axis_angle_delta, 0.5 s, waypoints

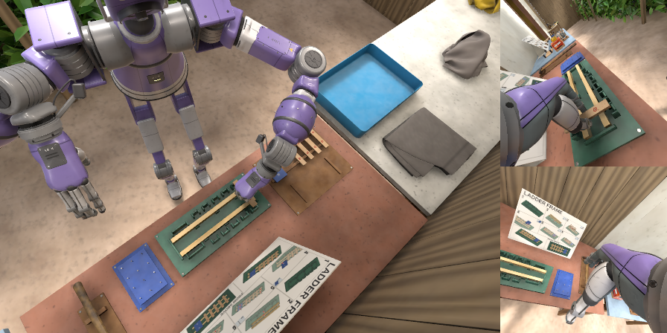R 432 -219 1181, 0 0 -100, 100 0 0, 96, tips 15 -12 123, 21 106 124, 4 106 125, -13 107 122. L 479 134 871, 0 0 -100, -26 97 0, 5, tips 15 -32 125, 15 -60 126, 7 -44 65, -10 -42 58. Base. Camera 754 -46 1770, -36 24 -90, 41 91 8

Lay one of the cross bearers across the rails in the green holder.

right position: 0.0 0.0 0.1
left position: 0.1 -0.2 -1.4; rotation: -0.55 0.59 0.59 0.8; gripper: 0.0; thumb: 0.1 -0.9 -0.2; index: 0.1 0.8 -0.3; middle: 0.0 0.0 0.0; ring: 0.0 0.1 0.0
base: 0.0 0.0 0.0
